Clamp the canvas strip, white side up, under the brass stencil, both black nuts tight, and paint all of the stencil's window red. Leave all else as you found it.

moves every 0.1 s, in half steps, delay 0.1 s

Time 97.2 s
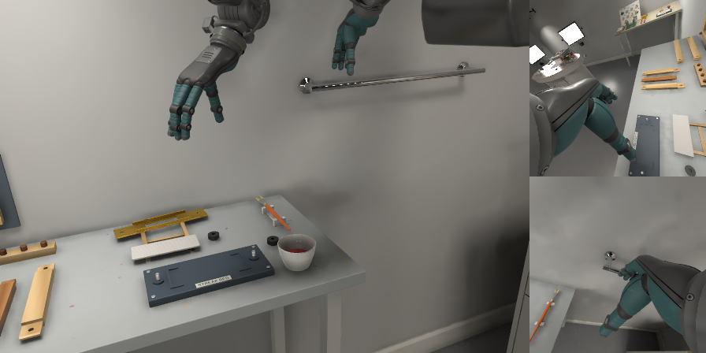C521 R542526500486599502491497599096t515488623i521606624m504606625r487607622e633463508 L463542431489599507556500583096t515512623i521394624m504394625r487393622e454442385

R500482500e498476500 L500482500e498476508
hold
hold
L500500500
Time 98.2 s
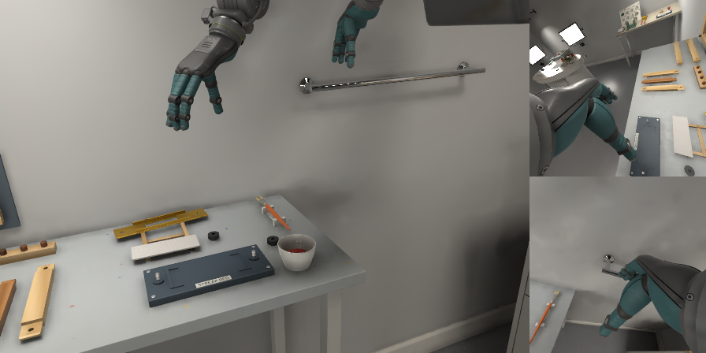C521 R542523500486599502491497599096t515488623i521606624m504606625r487607622e633458508 L463539431489599507556500583096t515512623i522395624m504394625r487396622e453437386

Lr502559452
Lr504534447
Lr502508470
Lr500501491
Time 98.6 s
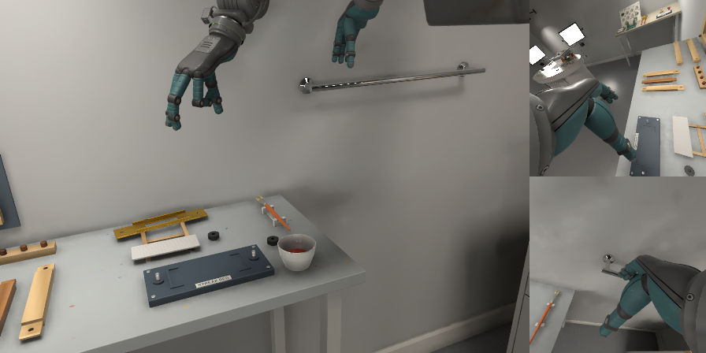C521 R542523500486599502491497599096t515488623i521606624m504606625r487607622e633458508 L463539431489599507556500583096t515512623i523394624m506394625r490460572e453437386

Lr500500496
hold
L504504500500498498500
L510512500502492492500
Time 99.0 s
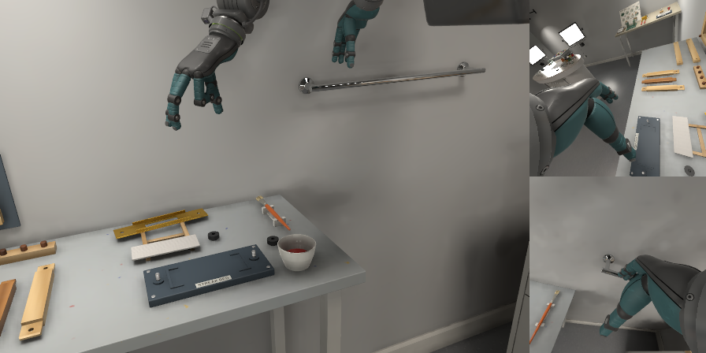C521 R542523500486599502491497599096t515488623i521606624m504606625r487607622e633458508 L463539431489599507556500583096t515512623i523394624m506394625r490460566e453437386

L520522501507486484500e496512492
L530530501509478476500e494516488
L542536504511472470500e493522486
L552540510513464465500e489532480
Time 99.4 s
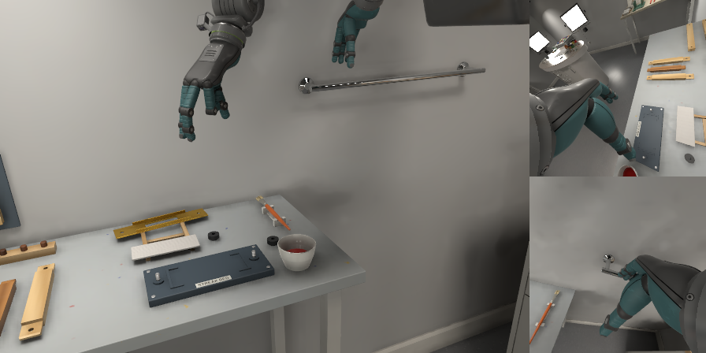C521 R542523500486599502491497599096t515488623i521606624m504606625r487607622e633459508 L468544431500599511545490589096t515512623i523394624m506394625r490460566e453439384

L559542518516454459500e489538480
L567540529518446455500e489542476
L568536541520438451500e489548470
L568530553522428447500e493554470
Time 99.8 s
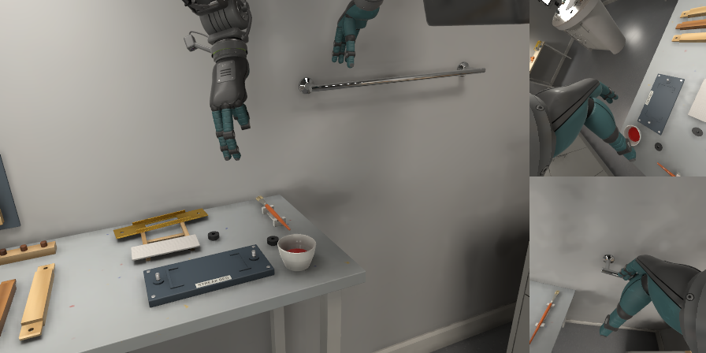C521 R542523500486599502491497599096t515488623i521606624m504606625r487607622e633458508 L482552436522594527508471595096t515512623i523394624m506394625r490460566e450447381

L559522568522418445500e494556462
L545514584520410445500e496564460
L522510593518402447500e500568462
L494508598516394447500e504572462
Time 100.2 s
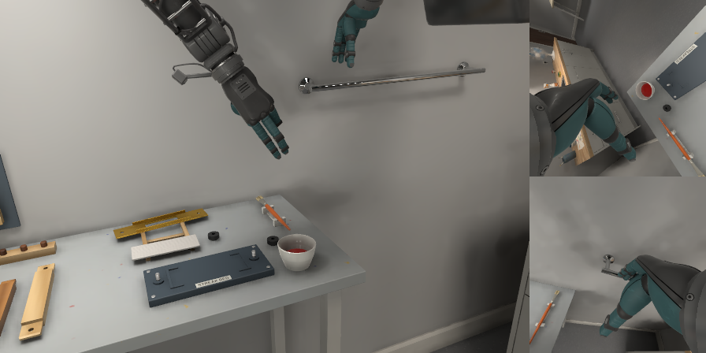C521 R542523500486599502491497599096t515488623i521606624m504606625r487607622e633458508 L493556452530577556442468575096t515512623i523394624m506394625r490460566e449458374

L464512597512388446500e508572458
L434518587506384446500e514576457
L417524575504384446500e520582455
L419512563510394448500e528584447
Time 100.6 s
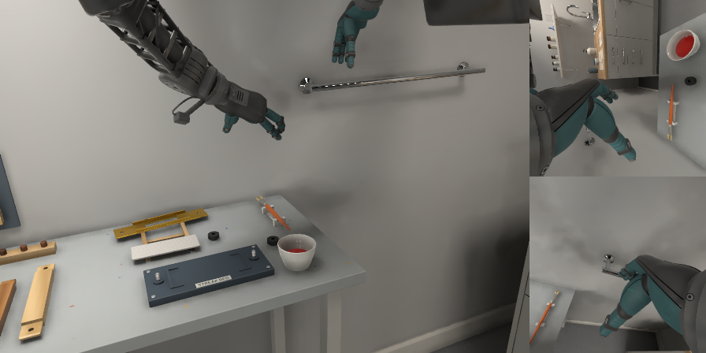C521 R542523500486599502491497599096t515488623i521606624m504606625r487607622e633458508 L484559471502567575400496506096t515512623i523394624m506394625r490460566e451473366

L430498547514406453500e538588442
L431492527514416459500e549586436
L424498503510420462500e555578436
L417510477503422464500
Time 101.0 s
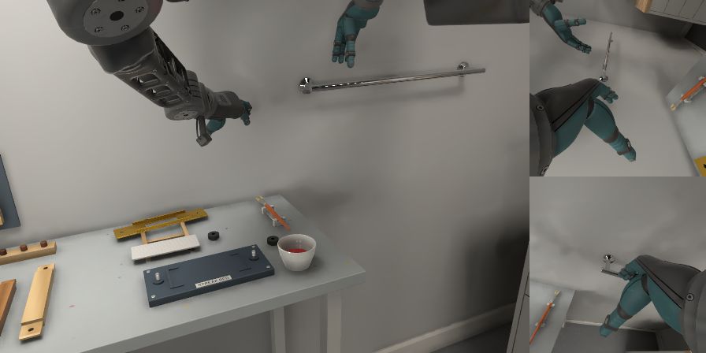C521 R542523500486599502491497599096t515488623i521606624m504606625r487607622e633458508 L468559479474565571421528445096t515512623i523394624m506394625r490460566e457489355

L416524455497426464500
L421534437491430466500
L429540423489436466500e568542445
L441542416487442467500e570538449
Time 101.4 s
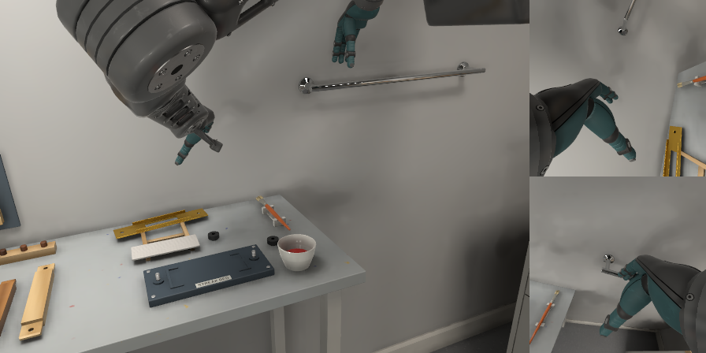C521 R542523500486599502491497599096t515488623i521606624m504606625r487607622e633458508 L451565468459576550467539414096t515512623i523394624m506394625r490460566e470501343

L456546412485450469500e568532453
L467540415487456471500e562524460
L475534419489462474500e558516464
L483528427489468478500e551512470
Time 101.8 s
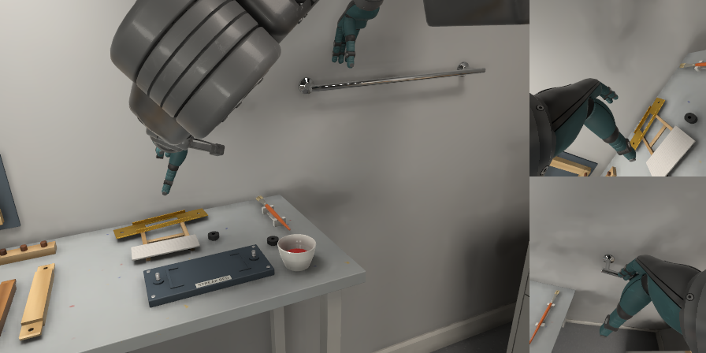C521 R542523500486599502491497599096t515488623i521606624m504606625r487607622e633459508 L442574450464589529508534406096t515512623i523394624m506394625r490460566e483507333

L490522440491476484500e543510478
L494516452492482488500e535506481
L495512464494486490500e525504487
L497506478e516502493
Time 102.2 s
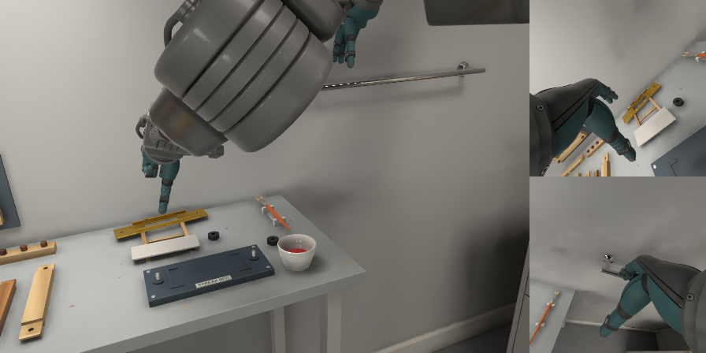C521 R542523500486599502491497599096t515488623i521606624m504606625r487607622e633458508 L441578437471594518527526407096t515512623i523394624m506394625r490460566e492509328

L500502490500496498500e508502496
Le502500498
L500500500
hold
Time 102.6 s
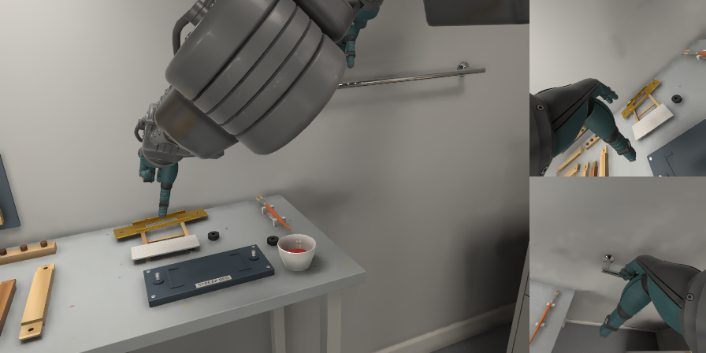C521 R542523500486599502491497599096t515488623i521606624m504606625r487607622e633459508 L441579435472595517530525408096t515512623i523394624m506394625r490460566e494509327

Lt500498501i500503501m500502500
R514500499 L496512508496500496500t500488501i500515501m500512500
R534500495 L491526520494500492500t500489501
R554500494 L486546537493502486500t500487501i501511500m500512500
R566500493 L484562549491502482500t500497500i501498500m500501500e435514561
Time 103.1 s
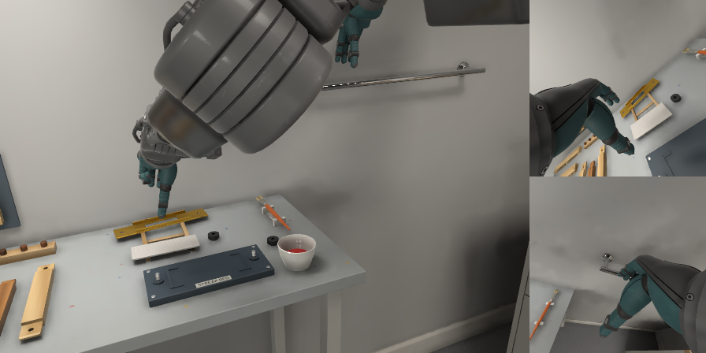C521 R545523499486599502491497600096t515488623i521606624m504606625r487607622e636458508 L440582437475596515531522407082t515503624i523408626m506403625r490460566e491510329

R566500493 L478568553489500480500t500488501i500504501m500506500r500500499
R562500493 L480568553489500478500t500498500i500499500m501500500r501500500
R548500492 L480562547489500480500t500489500i499507500m500507500r500500499
R536500493 L480552541491500484500t500503499i500497499m500501500
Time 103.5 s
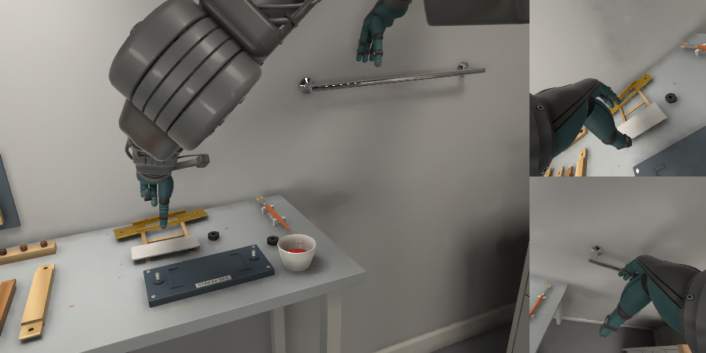C521 R556523498486599502491496599096t515488623i521606624m504606625r487607622e648457509 L437594445486599509532513406070t515494625i524410626m506409625r490460566e477512343

R522500497 L485542531492500488500t500498500i500500499m500503500r499500500
L489534524494500490500t500504500i500500499m501500500r500500501
L493520514t500502500i500502500m500501500
L498508506
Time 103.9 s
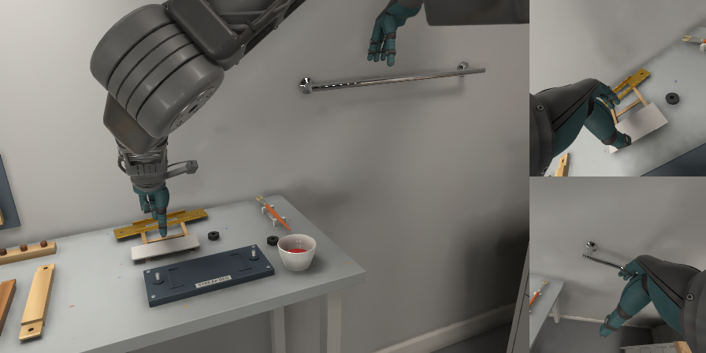C521 R563523497486599502491496599096t515488623i521606624m504606625r487607622e653457509 L434605453498600502533502406066t515492625i524411625m506412625r490460565e469513356

hold
hold
L502520498m500499500
L504540496498500500500
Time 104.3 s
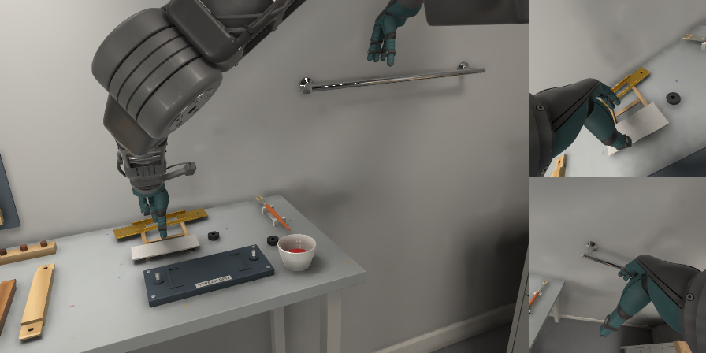C521 R563523497486599502491497600096t515488623i521606624m504606625r487607622e653457509 L434606454499600501533501405067t515494625i523412625m506412625r490460566e469513357

L504554494
L500550498498500502500
L498542498
L500530500
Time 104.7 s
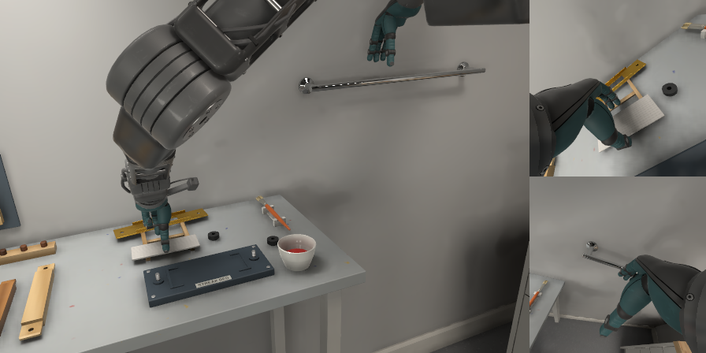C521 R563523497486599502491497600096t515488623i521606624m504606625r487607622e652457509 L434615453499600500532500405068t515494625i524412625m506411625r490460566e471518361

L498516500
hold
hold
hold
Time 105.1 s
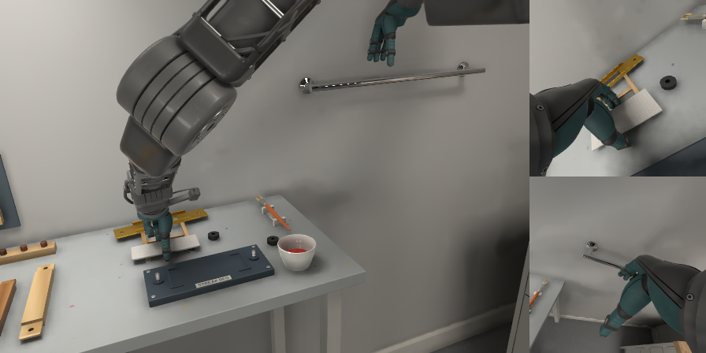C521 R563523497486599502491497599096t515488623i521606624m504606625r487607622e652457509 L434619453499600500532500405068t515494625i524412625m506411625r490460566e472520363

Lt500496500i500505500m500505500
hold
Lt500496500i500505500m500505500
Lt500496500i500505500m500505500
Lt500496500i500505500m500505500
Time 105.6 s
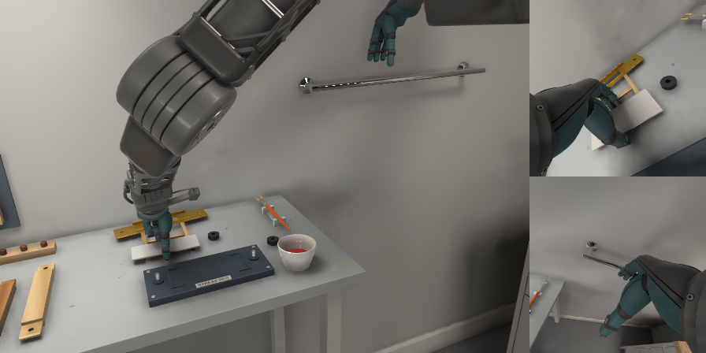C521 R563523497486599502491497600096t515488623i521606624m504606625r487607622e653457509 L434619453499600500532500405059t515491625i523417625m506416625r490460566e472520363

Lt500496500i500505500m500505500
Lt500499500i500501500m500501500
Lt500494500i500502500m500502500r500500499
Lt500491499i500503500m500503499r500500497
hold
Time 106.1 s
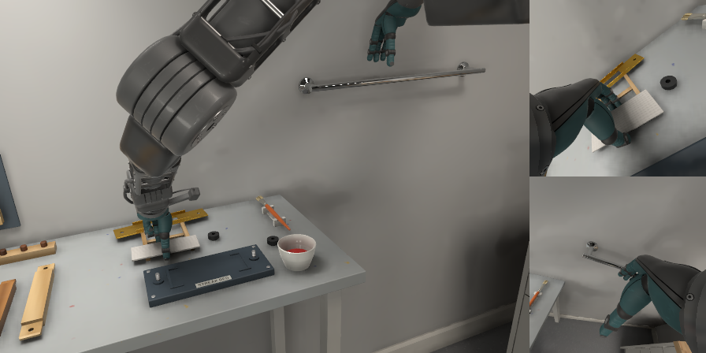C521 R563523497486599502491497600096t515488623i521606624m504606625r487607622e653457509 L434619453499600500532500405055t515490625i524420625m506419626r490460565e472520363

Lt501491499i500505500m500505499r500500497
Lr500500497
hold
Li499505499r500500497
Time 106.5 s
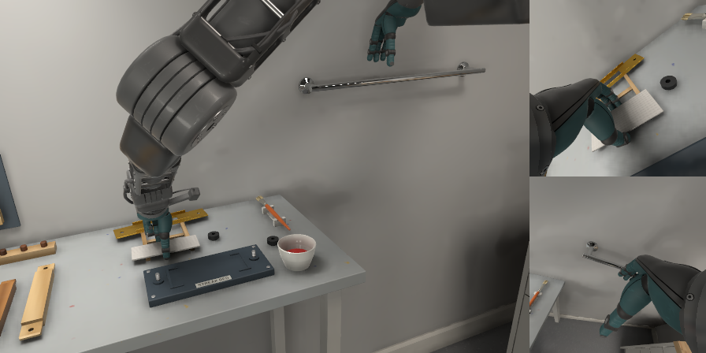C521 R563523497486599502491497600096t515488623i521606624m504606625r487607622e653457509 L434619453499600500532500405054t515489624i524420626m506420625r490460561e472520363

hold
L502488498r500499497
L504468498
L519458485
L542460464t500490500r500499498
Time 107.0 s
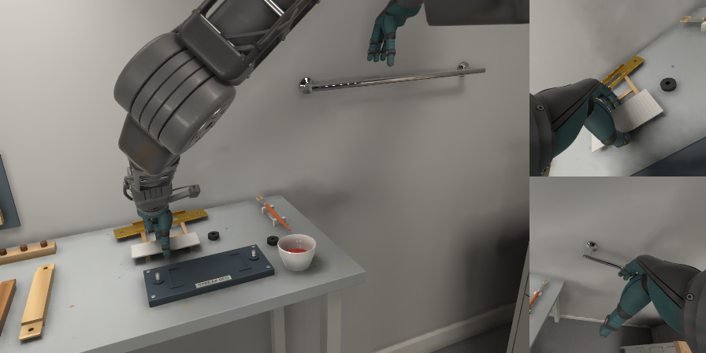C521 R563523497486599502491497600096t515488623i521606624m504606625r487607622e653457509 L435616453498600500532500405054t515489624i523420625m506420625r490459558e471518361

L566476441
L579488429500498498500
L579498429500496498500r500499499
L573500431
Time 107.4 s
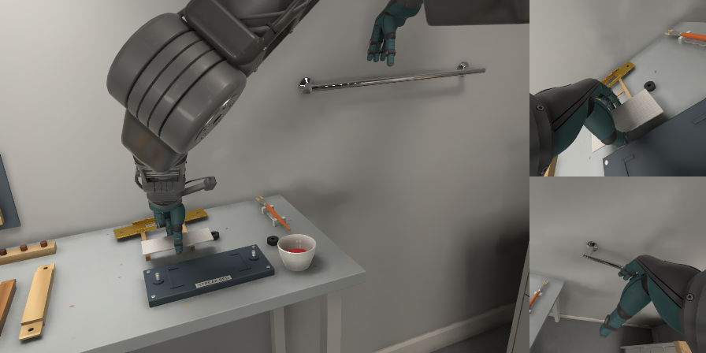C521 R563523497486599502491497600096t515488623i521606624m504606625r487607622e653457509 L446610443499600500533500406054t515489625i523420625m506420625r490458556e477515346

L562502440500498500500
R500500500 L552506450
L537516465
L521524481
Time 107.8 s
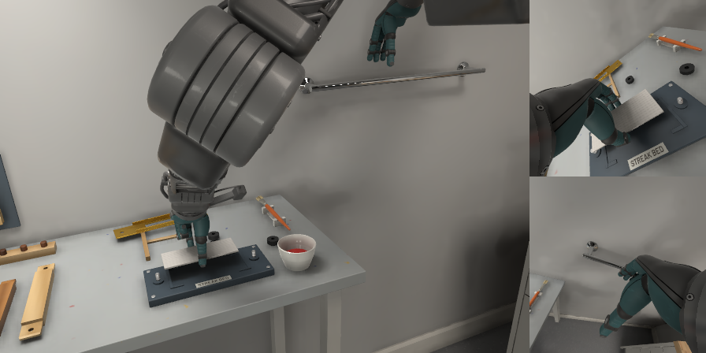C521 R563523497486599502491497600096t515488623i521606624m504606625r487607622e653457509 L458610431499600500535501406054t515489625i523420625m506420625r490457555e489514334

L508522492
hold
hold
hold
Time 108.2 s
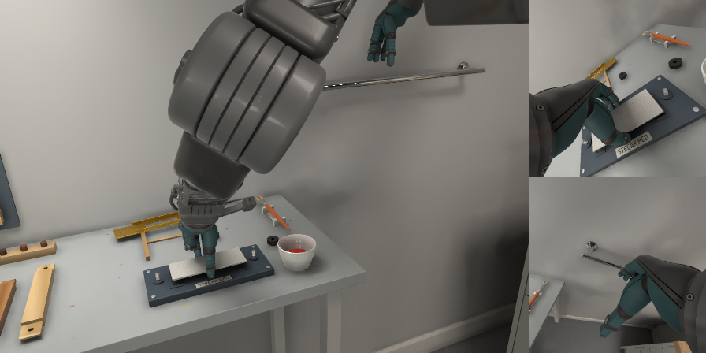C521 R563523497486599502491497600096t515488623i521606624m504606625r487607622e653457509 L462614427499600500535501406054t515489625i523420625m506420625r490457555e492515333

L498506502498498502500
L498510504496498502500
hold
hold
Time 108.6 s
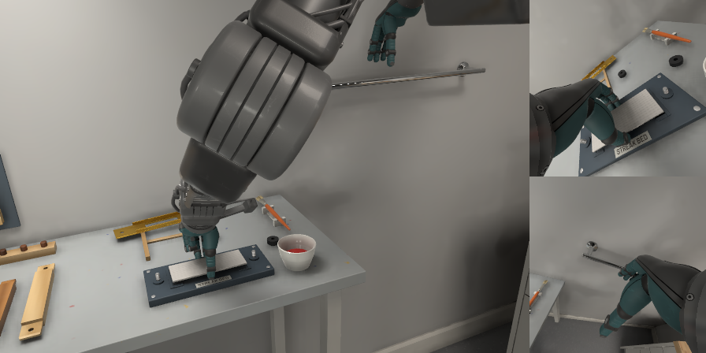C521 R563523497486599502491497600096t515488623i521606624m504606625r487607622e653457509 L462615428498600498536499407054t515489625i523420625m506420625r490457555e493517334

hold
hold
Lt500493499i500503500m500503499
L500500500t500498500i500501500m500501500
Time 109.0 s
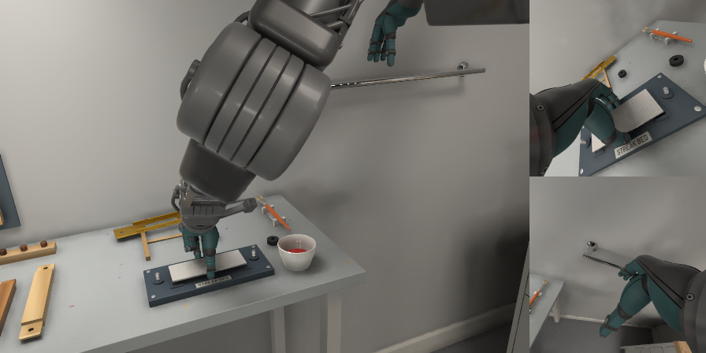C521 R563523497486599502491497599096t515488623i521606624m504606625r487607622e653457509 L462615428498600498536499407054t515489625i523420625m506420625r490457555e493517334

Lt500501500i500499500m500499500
Lt500503500i500497500m500497500
Lt500504500i500496500m500496500
Lt500503500
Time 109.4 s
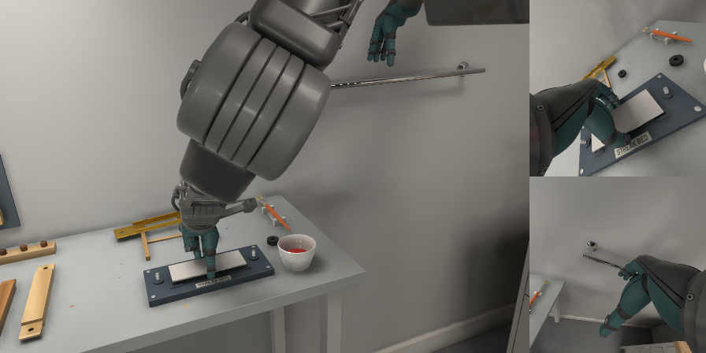C521 R563523497486599502491497600096t515488623i521606624m504606625r487607622e653457509 L462615428498600498536499407058t515491625i524418625m506418625r490457555e493517334

Lt500501500i500497500m500497500r500501504
Lt500499500r500501505
Lr500501505
Lr500501506
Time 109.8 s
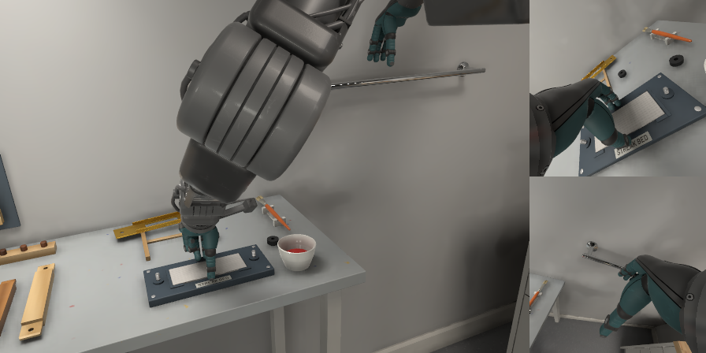C521 R563523497486599502491497600096t515488623i521606624m504606625r487607622e653457509 L462615428498600498536499407063t515493625i524415625m506414625r490458559e493517334

Lr500501505
Lr500501504
hold
Lr500500501
Lr500500501
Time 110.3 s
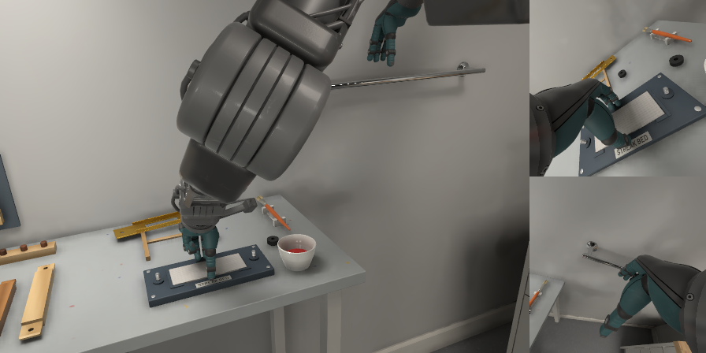C521 R563523497486599502491497600096t515488623i521606624m504606625r487607622e653457509 L462615428498600498536499407063t515492625i524415625m506414625r490460565e493517334

L500496500t500503500i500496500m500496500
L500478502
L496458508502498502500m500497500
L481452531508498510500
L466456557515496519500
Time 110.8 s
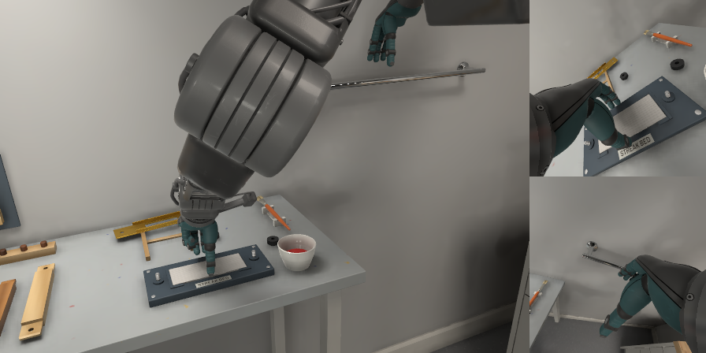C521 R563523497486599502491497600096t515488623i521606624m504606625r487607622e653457509 L462611428498600499536500407069t515495625i524411625m506411625r490460566e493516333

L453470578521496525500
L444482588523496527500
L442490592521496525500
L440494594517494519500
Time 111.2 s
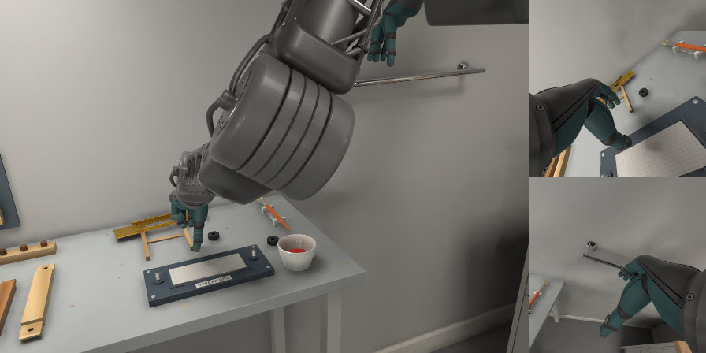C521 R563523497486599502491497600096t515488623i521606624m504606625r487607622e653457509 L452605443482598512537517409069t515495625i524411625m506411625r490460566e499525339

L438500598504494502500
L436506599491494486500
L434506595483494477500
L442510586481494475500e421490613
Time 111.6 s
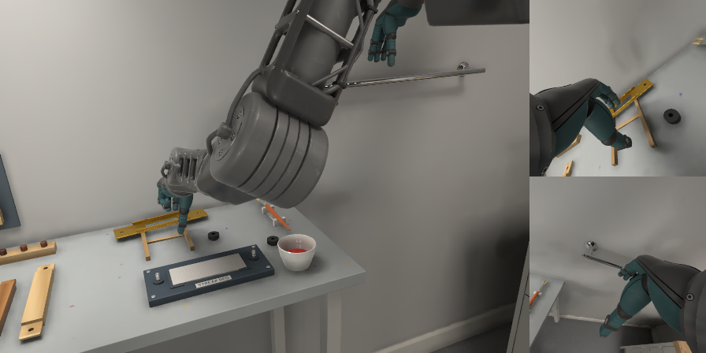C521 R563523497486599502491497600096t515488623i521606624m504606625r487607622e653457509 L440605464479597514540522411069t515495625i524411625m506411625r490460566e492534357

L453512572483496477500e444490606
L462508560487496481500
L470504545491498486500
L481504531492498490500
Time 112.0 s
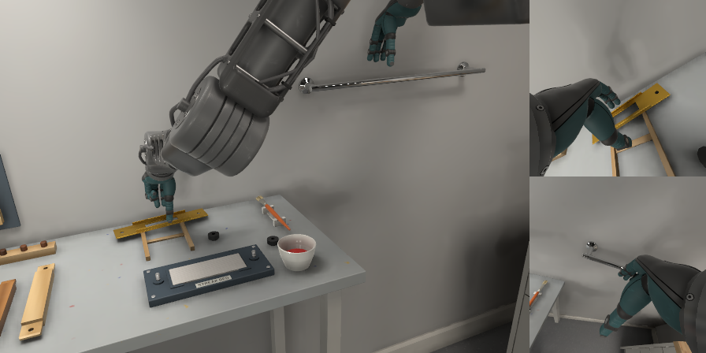C521 R563523497486599502491496599096t515488623i521606624m504606625r487607622e653457509 L430607479494600502545504411069t515495625i524411625m506411625r490460566e480531379

L489502516
L498502506498500498500
hold
L500500500
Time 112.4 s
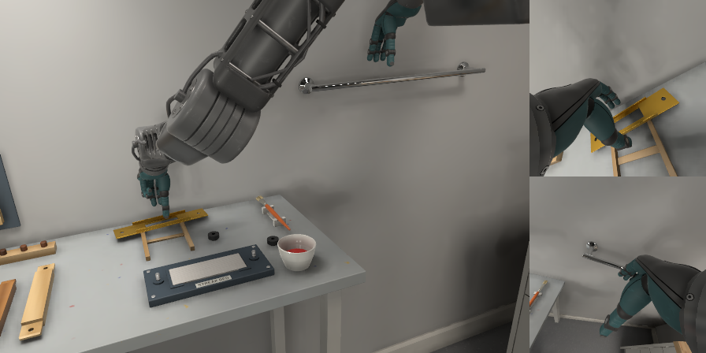C521 R563523497486599502491497599096t515488623i521606624m504606625r487607622e653457509 L427608483499600498546499411069t515495625i524411625m506411625r490460566e477530386

L498502500
L496516504
L494530508498502500500
L494538508
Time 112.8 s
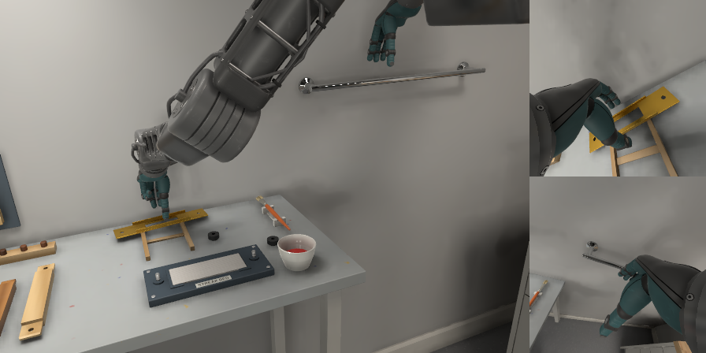C521 R563523497486599502491497600096t515488623i521606624m504606625r487607622e653457509 L427610483499600497545498411069t515495625i524411625m506411625r490460566e478530387

L492538506
L496534502
L500524500
L498512500
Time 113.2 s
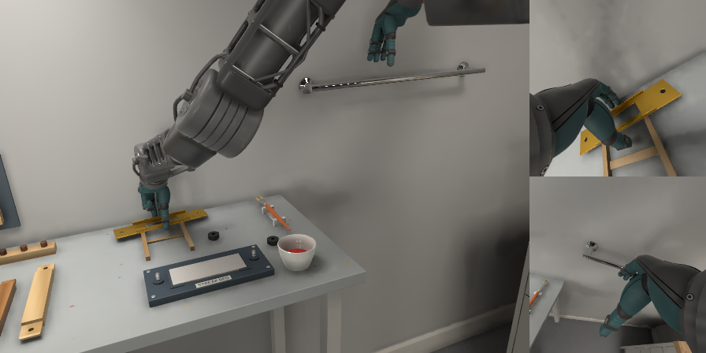C521 R563523497486599502491497600096t515488623i521606624m504606625r487607622e653457509 L426617484499600497544498410069t515495625i524411625m506411625r490460566e479531393

hold
L500500500
hold
Lt500496500i500505500m500505500
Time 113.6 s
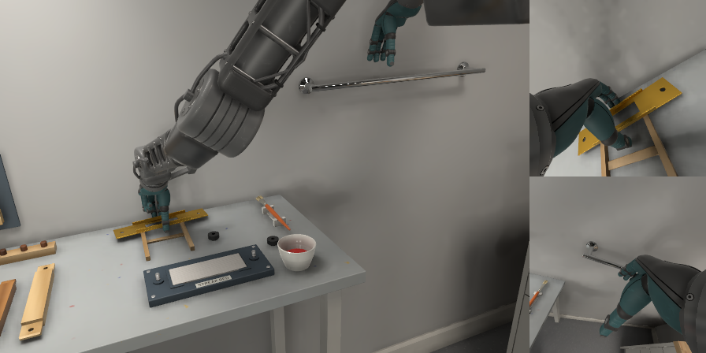C521 R563523497486599502491497599096t515488623i521606624m504606625r487607622e653457509 L426618484499600497544498410069t515495625i524411625m506411625r490460566e479531394

hold
Lt500496500i500505500m500505500
Lt500496500i500505500m500505500
Li500505500m500505500
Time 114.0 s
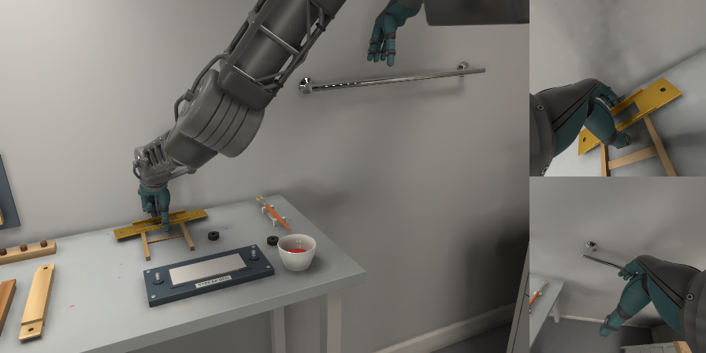C521 R563523497486599502491497600096t515488623i521606624m504606625r487607622e653457509 L426618484499600497545498410061t515491625i524415625m506415625r490460566e479531394

Lt500496500i501500500m500505500
Lt500496500i500498500m500505500
Lt500496500m500501500
Lt500496500
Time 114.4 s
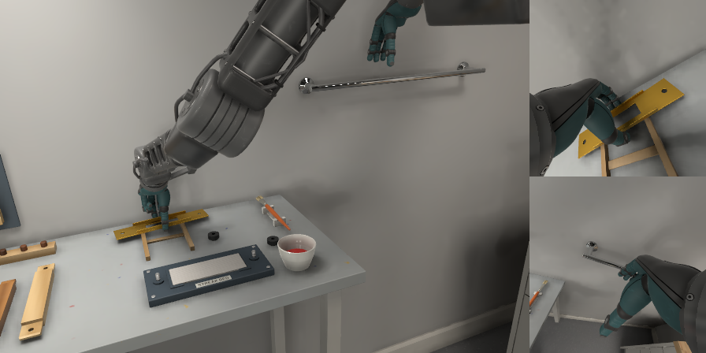C521 R563523497486599502491497600096t515488623i521606624m504606625r487607622e653457509 L426618484499600497545498410053t515487625i524416625m506420626r490460566e479531394

Lt500496500
Lt500496500
Lt500496500
Lt500497499i500502500m500503499
Lt500494499i500504500m500505499r500500498
Lt500490499i500506500m500507499r500500497
Lt500490499
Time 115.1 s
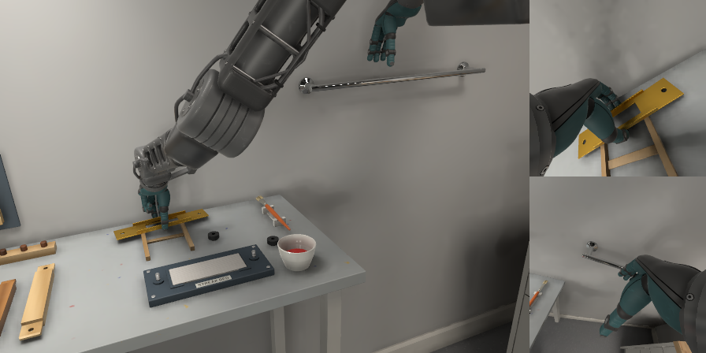C521 R563523497486599502491497600096t515488623i521606624m504606625r487607622e653457509 L426618484499600497545498410048t515482624i524419625m506420625r490460565e479531394

Lt501489499i500505500m500508499r500500497
Lt501489498m500509498r500500497
hold
L500496500r500500497
